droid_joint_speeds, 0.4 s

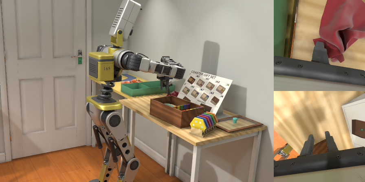R joints 76 16 -80 90 76 -97 -1, 439 -16 141, 0 0 -100, 96 -28 0, 32. L joints 73 20 -89 45 73 -57 27, 653 201 30, 34 -2 -94, -4 -100 0, 0. Torso joints 434. Base. Camera -922 -1793 686, 52 82 -25, 85 -53 4

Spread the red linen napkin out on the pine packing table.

[0.00, 0.00, 0.00, -0.01, 0.00, 0.00, -0.01, 0.71, -0.07, -0.07, 0.02, -0.15, 0.00, 0.07, -0.07, 1.00, 0.000, 0.000, 0.000, 0.000]
